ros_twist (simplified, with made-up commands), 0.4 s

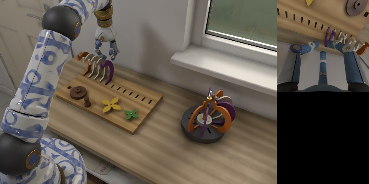R 629 149 185, 1 -1 -100, 22 98 -1, 25, tips 0 -20 147, 18 10 147, -17 10 146. Base. Camera -85 -449 816, 62 39 -68, 52 -85 -2

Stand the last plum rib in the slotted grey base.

twist: {linear: {x: 0.008, y: 0.057, z: -0.030}, angular: {x: 0.00, y: 0.00, z: 0.39}}
gripper: {position: 0.024}
thumb: {thumb_x: 0.000, thumb_y: 0.000, thumb_z: 0.000}
index: {index_x: 0.000, index_y: 0.000, index_z: 0.000}
middle: {middle_x: 0.000, middle_y: 0.000, middle_z: 0.000}
cmd_vel: {linear: {x: 0.000, y: 0.000}, angular: {z: 0.000}}
